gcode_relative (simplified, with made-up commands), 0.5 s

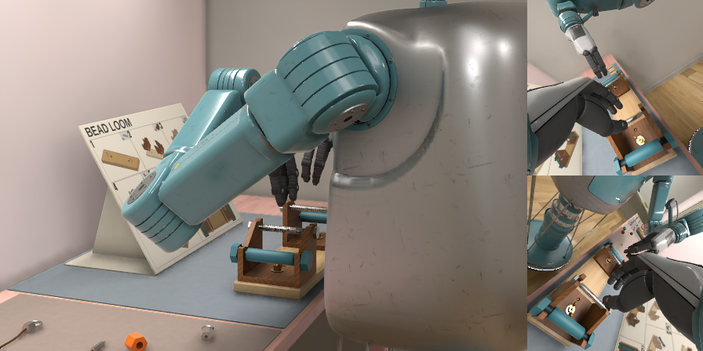R 453 -237 164, 18 7 -98, -38 93 0, 23, tips 15 28 124, 24 66 126, 6 66 125. L 390 -72 159, -17 -7 -98, -40 92 0, 23, tips 15 -28 125, 24 -66 126, 7 -66 125. Base. Camera -522 1023 471, 65 -74 -19, -75 -66 0

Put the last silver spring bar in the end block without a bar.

T1 G91 G1 X0.0 Y0.0 Z0.0 A0.0 B0.0 C0.0 S22.9
T2 G91 G1 X-61.6 Y40.2 Z35.9 A0.0 B0.0 C0.0 S23.2
